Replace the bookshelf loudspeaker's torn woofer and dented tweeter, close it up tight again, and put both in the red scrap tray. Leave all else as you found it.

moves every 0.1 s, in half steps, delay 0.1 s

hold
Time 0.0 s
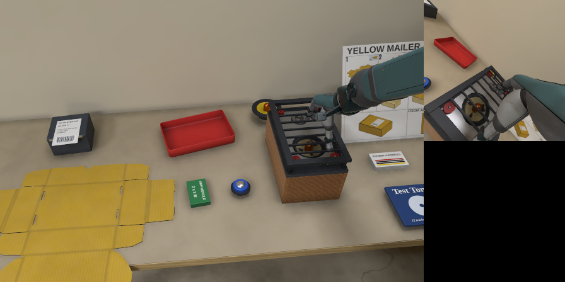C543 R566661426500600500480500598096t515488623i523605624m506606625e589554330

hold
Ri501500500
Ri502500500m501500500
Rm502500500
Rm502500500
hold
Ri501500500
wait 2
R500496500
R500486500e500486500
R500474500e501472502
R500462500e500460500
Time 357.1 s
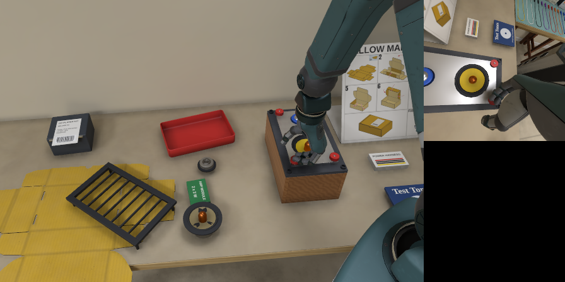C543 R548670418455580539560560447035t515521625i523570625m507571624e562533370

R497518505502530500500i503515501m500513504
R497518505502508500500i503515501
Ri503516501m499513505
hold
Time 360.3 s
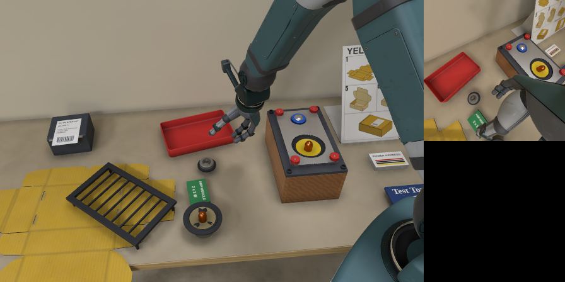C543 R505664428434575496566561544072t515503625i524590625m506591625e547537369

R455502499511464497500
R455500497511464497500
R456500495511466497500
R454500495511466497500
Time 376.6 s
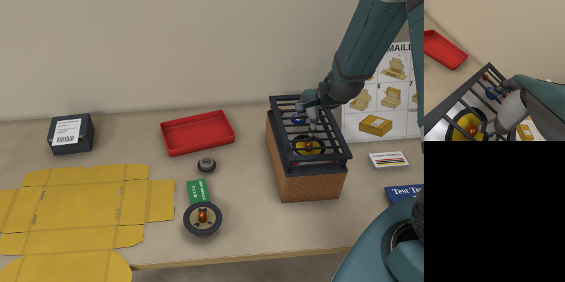C543 R562668441500600500492500600059t515510625i523584625m506584625e571536375

R500508500
R500508500
R500508500
R500506498
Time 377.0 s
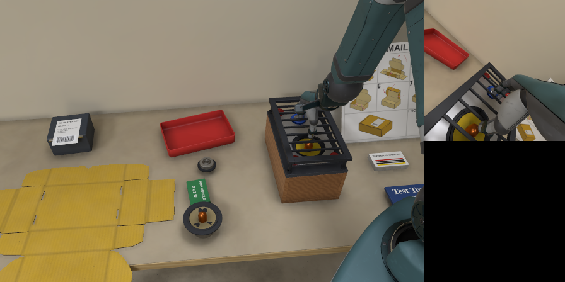C543 R562670441500600499492501600059t515510625i523584625m506584625e571537376

R500504498
hold
hold
hold
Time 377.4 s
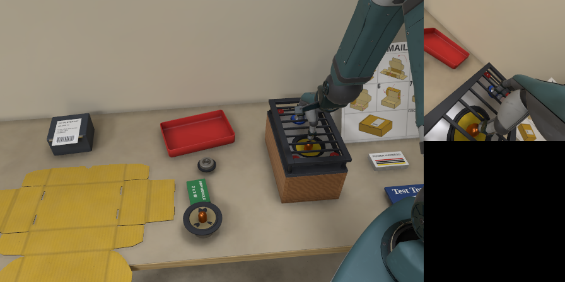C543 R562671441500600499492501600059t515510625i523584625m506584625e571538377

R500500500t500508499i500496500m500496499
Rt499500500i500499500m500499500
Rt500498500i500502500m500502500
Rt500496500i500504500m500504500
Ri500504500m500504500
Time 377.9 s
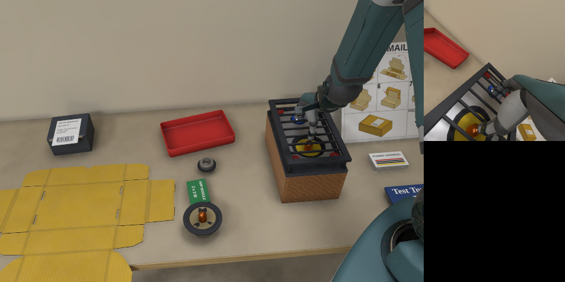C543 R562671441500600499492501600063t515508624i523585625m506585625e571538377

Rm500502500
Ri500501500
hold
R500492500
R500478500
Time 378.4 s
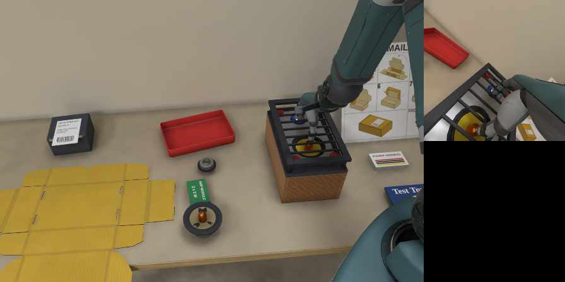C543 R562671441500600499492501600068t515505624i524589625m506588625e571538377

R498470500502500500500
R498470500
R498480500
R500490500
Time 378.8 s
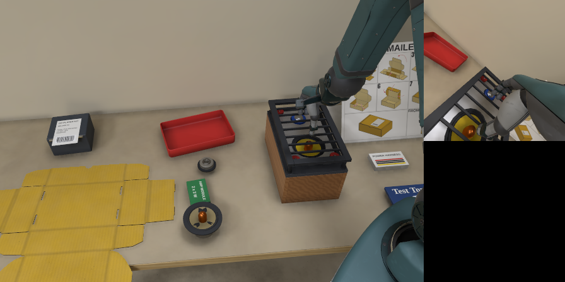C543 R562665441500600500492500600068t515505624i524589625m506588625e571534373

hold
hold
Rt500511500i500489500m500489500
Rt500504500i500497500m500498500
Rt500503500i500496500m500497500
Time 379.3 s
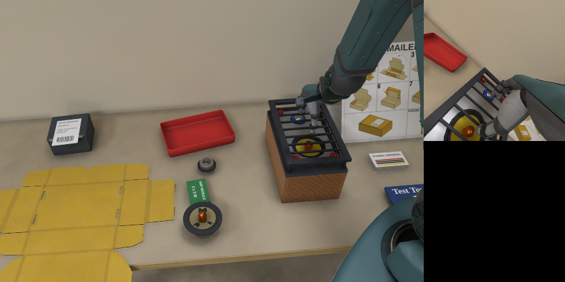C543 R562665441500600500492500600064t515507624i524586625m506586625e571533372

Rt500504500i500495500m500495500
Rt500504500i500495500m500495500
Rt500504500i500496500m500495500
Ri500499500m500499500
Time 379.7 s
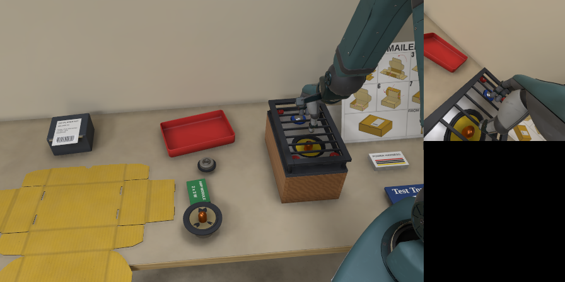C543 R562665441500600500492500600051t515513624i524579625m506579625e571533372

Rt501507499i500496500m500496499
Rt500502500i500499500m500498500
Rt500508499i500496500m500496499
Rt500498500i500501500m500501500
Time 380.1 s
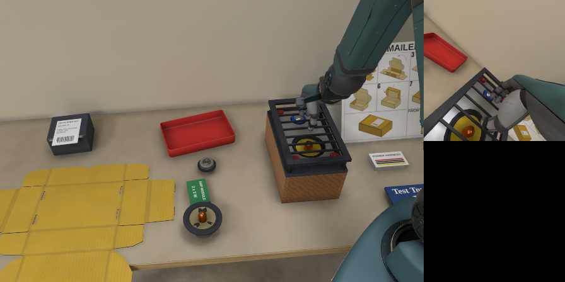C543 R562665441500600500492500600043t515518624i523576625m506576625e571533372

hold
hold
R500510500
R500518500
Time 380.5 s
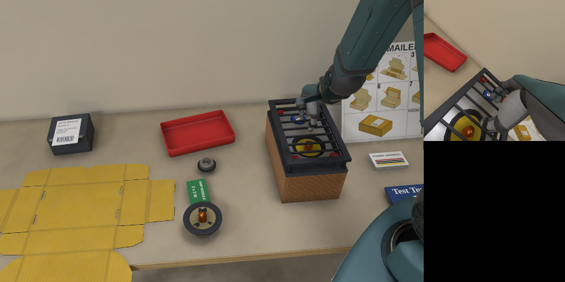C543 R562665441500600500492500600045t515517624i524577625m506577625e571533372

R500522502
R500522502
R500518500
R501518496m500501501
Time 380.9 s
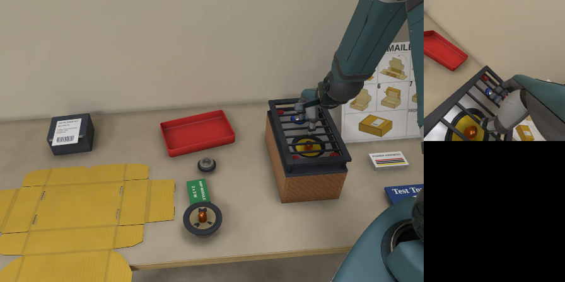C543 R562668441500600500492500600045t515516624i523576625m506576625e571536375

R500522498m500501501
R500528498t500500501i501502501
R500532498m500502501
R501536496
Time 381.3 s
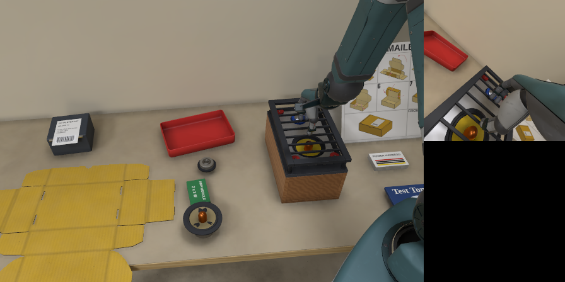C543 R562669441499600501492499600045t515516624i524576625m506576625e571537376

R501538496m500503501
R501542496i501503501
Ri501504501
R501542496498500500500
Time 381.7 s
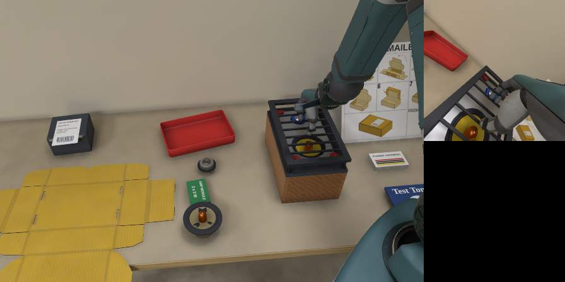C543 R562669441499600501493499600045t515516624i524576625m506576625e571537376

Rm500504502
R501538496i501505501
R501524496
R501504496m500505501
R500488498m500504501
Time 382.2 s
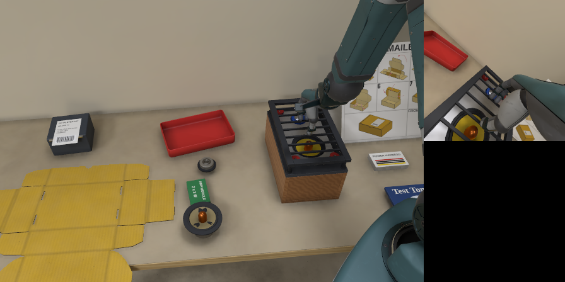C543 R562668441499600500493500600045t515517624i524577626m507577625e571537376

R500474500500500500500
R500474498i499498499m500499500
Rm500497499
hold
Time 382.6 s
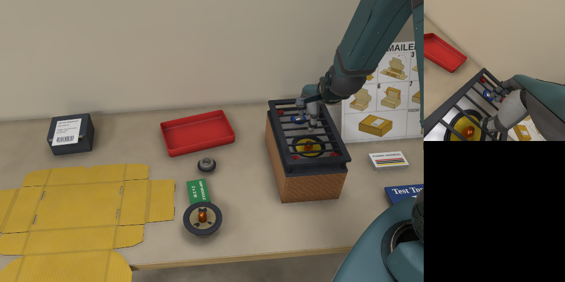C543 R562665441499600500493500600049t515516625i524580626m507580626e571534372

R500502502i500499500
hold
hold
hold
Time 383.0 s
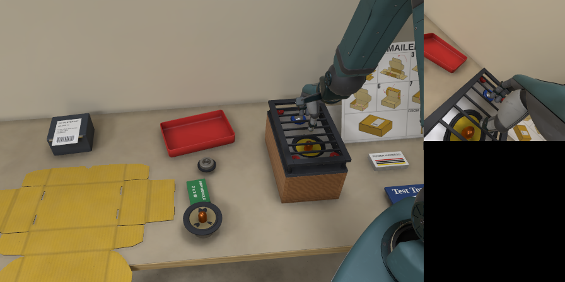C543 R562664441499600500493500600046t515516625i524577625m506578625e571533372

hold
Rt500499500i500501501m500499500
Rt500493501i498509502m499490497
Rt500484501i496518501m498475480
Rt500478499i494520499m499469460
Rt501483498i495516497m501480460
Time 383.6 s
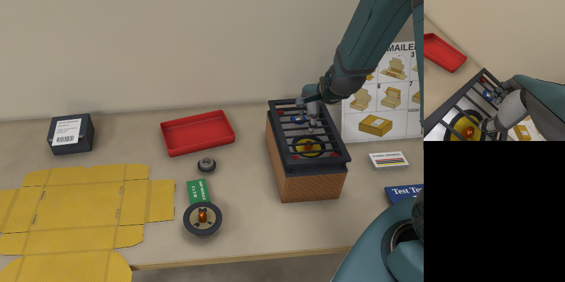C543 R562664441499600500493500600050t515512625i523583627m506571623e571533372

Rt500486497i495511497m501491474
Rm501498487
hold
Rm500500496
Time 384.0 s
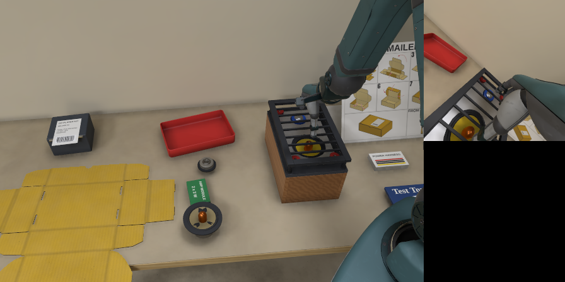C543 R562664441499600500493500600070t515490623i516605624m506544578e571533372

R492496498500498500500t500516502i500490502
R477486492500494500500t500517502i500489502
R452484484500488500500t500515501i500487501
R426490475500482500500t500510500i500489500
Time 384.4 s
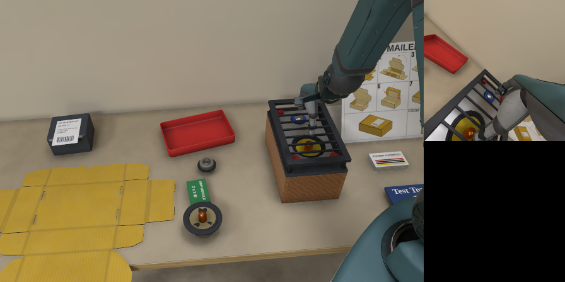C543 R560663440499600500491500600056t515500625i515597626m506544574e570533371

R409500467500478500500t500511500i500490500
R405504460500476500500t500513500i500490500
R404504454500476500500t500511500i500489500
R405504450500476500500t500509500i500489500
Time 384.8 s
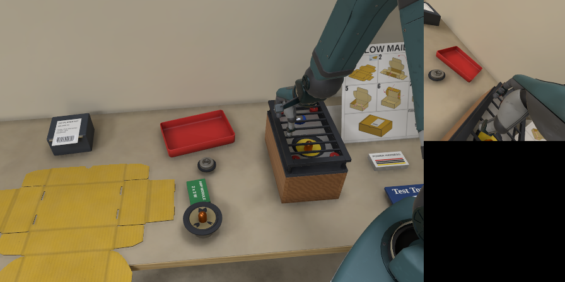C543 R545662435500600500478500598038t515511625i515585626m506544574e563531368

R408504446500476502500t500498500i500499500
R409504442500476502500t500504499i500494499m500500499
R412504439500476500500t500500499i500496499m501500500
R414504433500474500500t501508499i501490499m500500499
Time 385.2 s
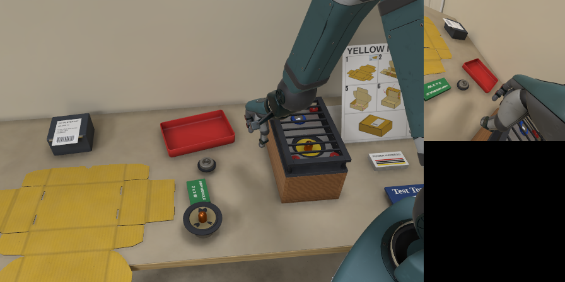C543 R524663423500600500459500591026t515519625i515576626m506544574e554531364

R419506428500476500500t500502500i500498500m500500501
R422506425500476502500t500504500i500497500m499500500
R425506422500476500500t499499500i499502500m500500501
R430510419498474500500
